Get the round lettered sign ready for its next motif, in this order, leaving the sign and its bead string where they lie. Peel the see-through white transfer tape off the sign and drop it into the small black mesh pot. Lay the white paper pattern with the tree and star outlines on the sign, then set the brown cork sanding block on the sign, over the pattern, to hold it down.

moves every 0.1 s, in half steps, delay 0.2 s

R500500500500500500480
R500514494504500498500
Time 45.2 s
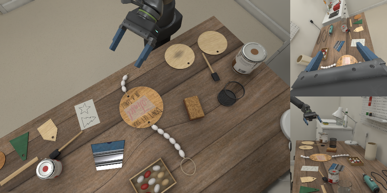C568 R478627334446545429428519567110

R503536486508502494500
R505562474515504489500
R508584466521506483500
R506598460525506481500
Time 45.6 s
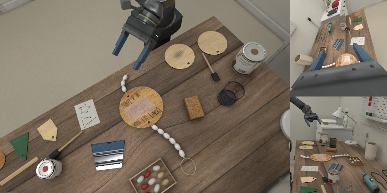C568 R478632332447549432430519568090

R508606460527506481500
R508604464525506483500
R508604466525506481500
R507600472525506481500
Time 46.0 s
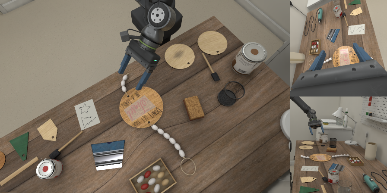C568 R480652324451567444435515575090

R507594478525506483500
R507592482523506485500
R505588486521506487500
R505584488521506487500
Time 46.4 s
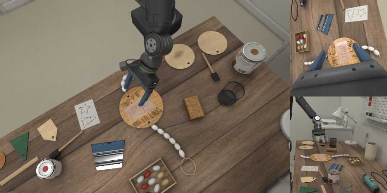C568 R481673319458582460440509580090

R504582490521506487500
R504566494517504489500
R502548496512504493500
R502528498506502496500
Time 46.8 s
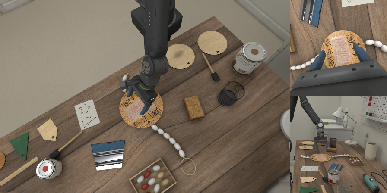C568 R482691316465590474444502583090

hold
hold
R500502500
R500520502
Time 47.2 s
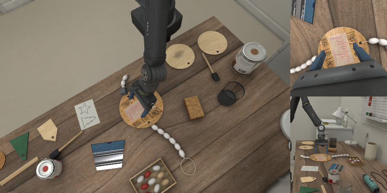C568 R482696316467592478445500584090

R498536504
R498536502
R500528502
R500520500
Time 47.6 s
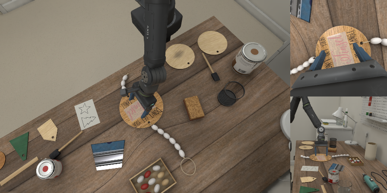C568 R482701316467592478445500584090

R500514500
R500508500
hold
hold
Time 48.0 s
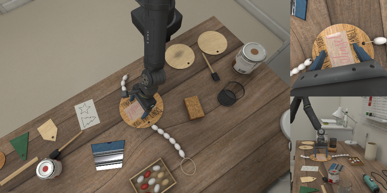C568 R482705317467592478445500584090

R500502500500500498460
R500502500500500498460
R500502500500500500460
hold
R500502500500500500460
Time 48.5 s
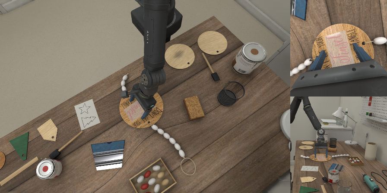C568 R482705317467592478445500584090

R500502502500500500460
R500504500500500500490
R500504500500500500490
R500502500502500500490
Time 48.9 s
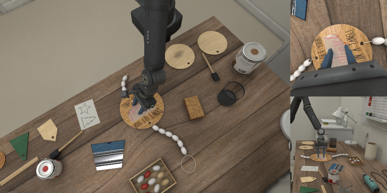C568 R482704317467592478445500584028

R500504500502500500490
hold
R500504500500500498491
R500504500500500498491
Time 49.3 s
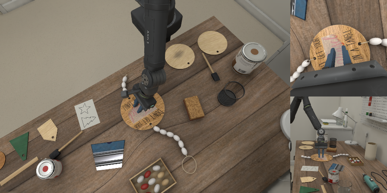C568 R482704317467592479445500584019

R500504500500500500491
R500502500500500500495
R500504500500500500495
R500504498
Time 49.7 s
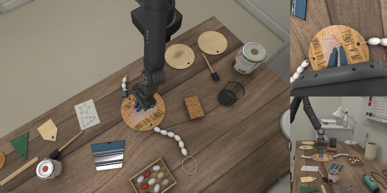C568 R482704317467592479446500584009

hold
hold
hold
hold
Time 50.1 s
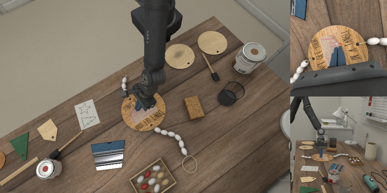C568 R482704317467592479446500584002

hold
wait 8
R500502498
hold
hold
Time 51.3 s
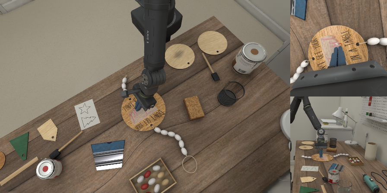C568 R482704317467592479446500584002

hold
R500504500
hold
hold
hold
R500502500
hold
hold
R500504498
hold
hold
R500502500
hold
hold
R500504498
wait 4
R498490498
R498480498
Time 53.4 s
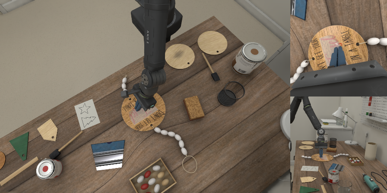C568 R482704317467592479446500584002

R496474498
R496474498
R496470498
R498472498
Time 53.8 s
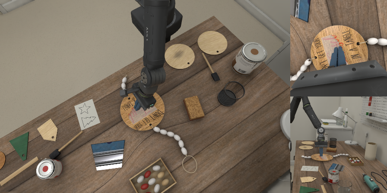C568 R482701316467592479445500584002

R498474498
R498470498
R496460500
R498452500
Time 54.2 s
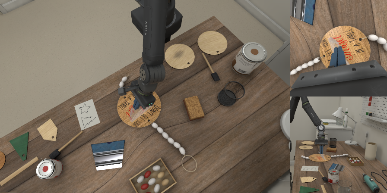C568 R481695316467592478445500584002

R498452500
R500460498
R498478500
hold
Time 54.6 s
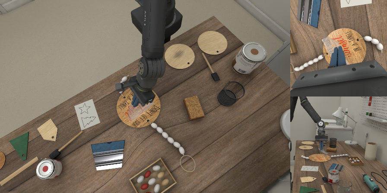C568 R481685316467592478445500584002

R500500500
hold
hold
hold
R502498500
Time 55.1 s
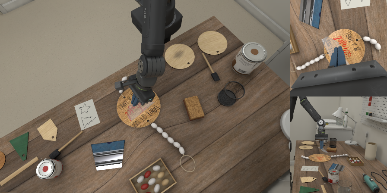C568 R481684316467592479446500584002

R518488503502494498500
R540474504502488496500
R566460507502482494500
R584452508502478492500
R596450510504476490500
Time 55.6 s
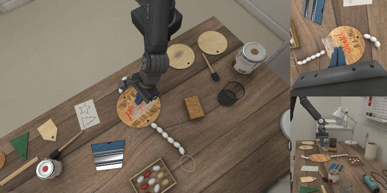C568 R486680316470593478441500581002

R598458510504476490500
R606464513502474490500
R606474513502474490500
R610484513500474490500
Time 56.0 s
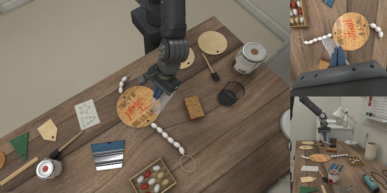C568 R506670318480595475428503569002

R610492511500474490500
R610498511500474490500
R610502511500474492500
R612502513498474492500
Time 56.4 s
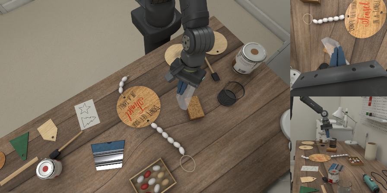C568 R526667321490596473418507556002

R610502513496474490500
R610502511496474490500
R610504511496476492500
R606506511496476492500
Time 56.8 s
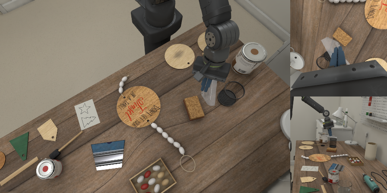C568 R549667323500596471409512540002

R602508513496476492500
R588510510494480492500
R580512510496482494500
R558510505496486496500
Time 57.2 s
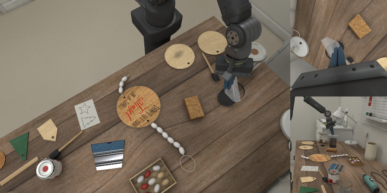C568 R574668326511595469404518521002

R540508504498490496500
R520504501
R508500500
hold
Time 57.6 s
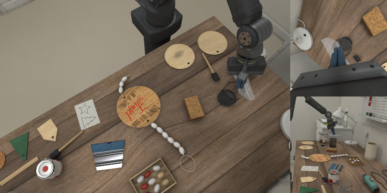C568 R585670327517594469403521512002

hold
hold
R498514504
R498528506
R500536508
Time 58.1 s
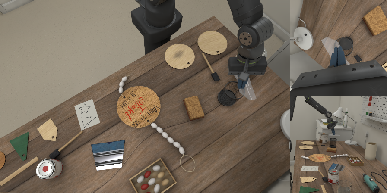C568 R586670327517593469403522512002

R500536508
R500532508502500502500
R500528504504500502500
R502524502508500502500
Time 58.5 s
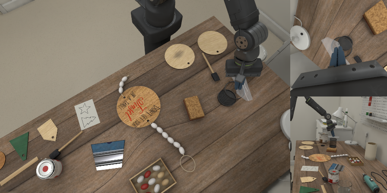C568 R585676328517593469403522512002

R502522500510500502500
R500520500512498505500
R500522500514498505500
R500522500514500505500
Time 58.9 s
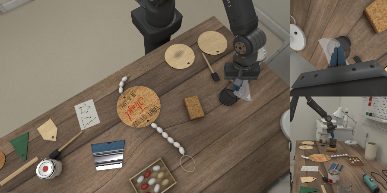C568 R586682329515595473403519513002

R500522500512500505500
R500520502512500505500
R500522500512500505500
R500524500512500505500
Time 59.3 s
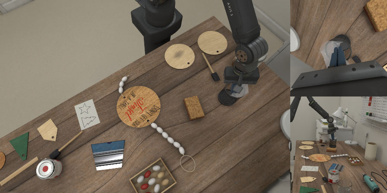C568 R586686329513597482402515514002

R498526500512498505500
R498526502514498505500
R498526500512500505500
R500526500510500504500
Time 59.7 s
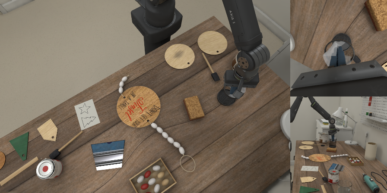C568 R586690329510599491402511515002

R500524500506500504500
R502524500504500502500
R502524500
R500524498
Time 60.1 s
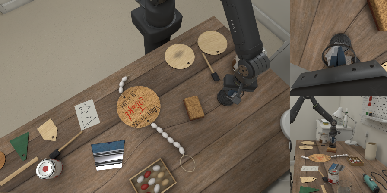C568 R586694329508600498401508515002

R500522500
R500516500
hold
hold
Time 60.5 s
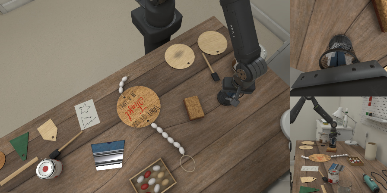C568 R586699329507600499401507515002

hold
hold
R500502500500500500521
hold
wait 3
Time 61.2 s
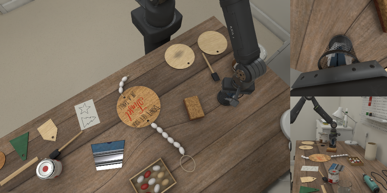C568 R586700329507600499401507515002

hold
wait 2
R498478500
R498456500
R496440500
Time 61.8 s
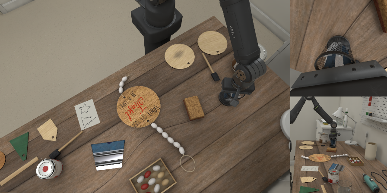C568 R586701329507600499401507515022

R496438500
R496436502
R494436502
R482430499500506502500
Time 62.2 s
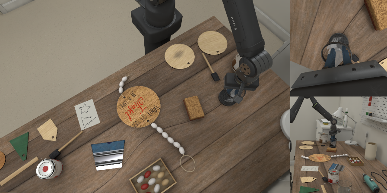C568 R585691329507600499401507515023

R464430494500510506500
R434446491498516508500
R406466488498520510500
R390486487498520510500
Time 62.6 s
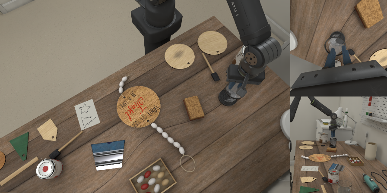C568 R581675329505600498402506519023

R386500487498518508500
R386508487498518508500
R386512487496518508500
R388512487496518510500
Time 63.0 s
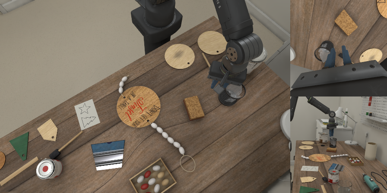C568 R560671326499600496405501532023

R384512487496518510500
R388512487496518510500
R386510487496518508500
R386510487496518508500
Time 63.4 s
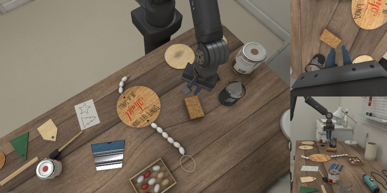C568 R536673324493600494411496545023

R384512487494518510500
R385512485494520510500
R387512485494520508500
R385510485494518508500
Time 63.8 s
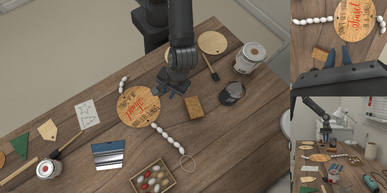C568 R512676321486599492418493556023

R386510487494518508500
R387510485492518508500
R385512485492518508500
R386510487492518510500
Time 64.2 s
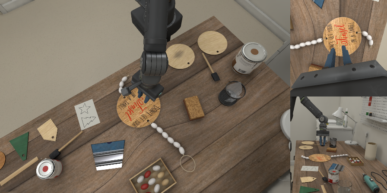C568 R491677319481598490425492566023

R385510485492518510500
R387510485492518508500
R387510485492518508500
R386512487492518508500
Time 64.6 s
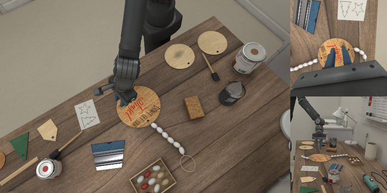C568 R466680316474596488435493576023

R388516487490518508500
R396530487490518508500
R406544488490518508500
R428556489492516508500
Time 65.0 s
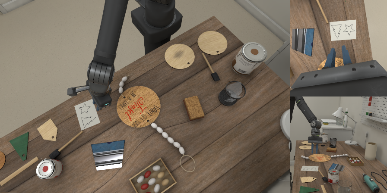C568 R440683313468593485448495585023

R444560491492514506500
R466550494494510504500
R480536497494506504500
R494518496
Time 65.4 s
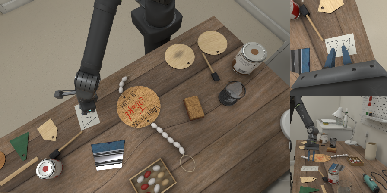C568 R424693311462591484458498591023

hold
hold
hold
R502516500
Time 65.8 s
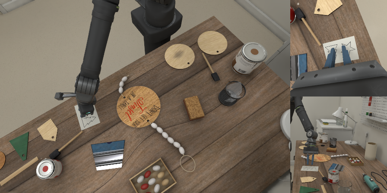C568 R421698311460590483461500592023

R502530500
R502534500
R500524500
R500518500
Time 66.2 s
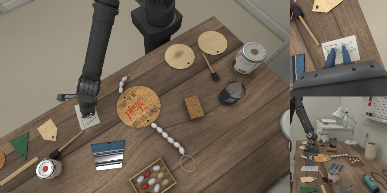C568 R421702311460590483461500592023

R500512500
R500510500
R500510500
hold
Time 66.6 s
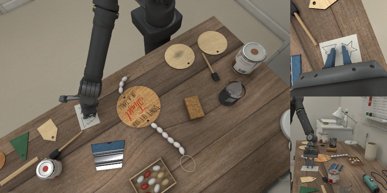C568 R421706311460590483461500592023

hold
R500508500502500500497
hold
R500508500500500498500
hold
